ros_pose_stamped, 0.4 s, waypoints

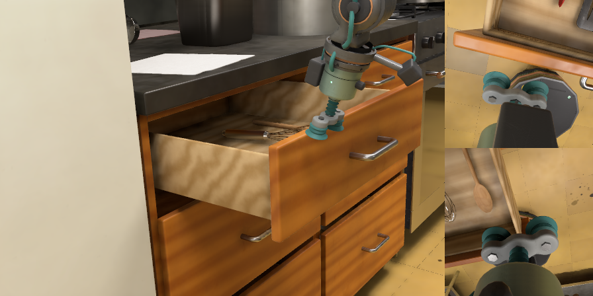R 613 -165 240, 0 0 -100, 0 -100 0, 40. L 452 296 130, 32 -1 -95, 0 -100 1, 40. Camera 57 989 359, 62 -72 -30, -77 -64 -6
right_pose: {position: {x: 0.6127, y: -0.1649, z: 0.2396}, orientation: {x: 1.000, y: -0.001, z: 0.000, w: 0.000}}
right_gripper: {position: 0.0400}
left_pose: {position: {x: 0.4524, y: 0.2959, z: 0.1302}, orientation: {x: 0.987, y: 0.000, z: 0.160, w: 0.004}}
left_gripper: {position: 0.0400}

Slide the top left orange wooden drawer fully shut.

right_pose: {position: {x: 0.6130, y: -0.1651, z: 0.2394}, orientation: {x: 1.000, y: -0.001, z: 0.000, w: 0.000}}
left_pose: {position: {x: 0.4406, y: 0.2963, z: 0.0627}, orientation: {x: 0.951, y: -0.001, z: 0.309, w: 0.007}}
